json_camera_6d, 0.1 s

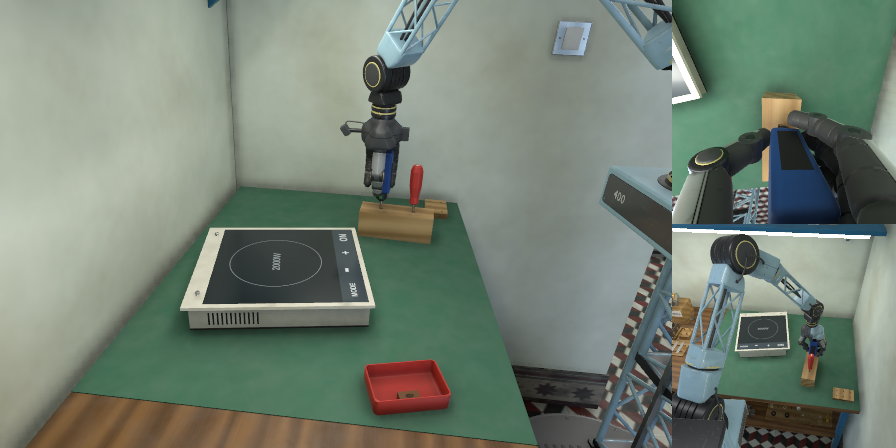R 110 -105 1201, -2 86 50, 19 -49 85, 36, tips 0 -28 175, 30 13 174, 0 31 178, -30 29 178. Base. Camera 557, 4 -90 -43
{"arm": {"position": [0.110, -0.105, 1.201], "rotation": [-0.983, -0.108, 0.152, 0.185, -0.490, 0.852], "gripper": 0.036, "thumb": [0.000, -0.028, 0.175], "index": [0.030, 0.013, 0.174], "middle": [0.000, 0.031, 0.178], "ring": [-0.030, 0.029, 0.178]}, "base": [0.000, 0.000, 0.000]}

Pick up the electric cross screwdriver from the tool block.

{"arm": {"position": [0.111, -0.119, 1.195], "rotation": [-0.983, -0.108, 0.151, 0.185, -0.490, 0.852], "gripper": 0.021, "thumb": [0.000, 0.000, 0.164], "index": [0.030, 0.012, 0.174], "middle": [0.000, 0.010, 0.172], "ring": [-0.030, 0.010, 0.172]}, "base": [0.000, 0.000, 0.000]}
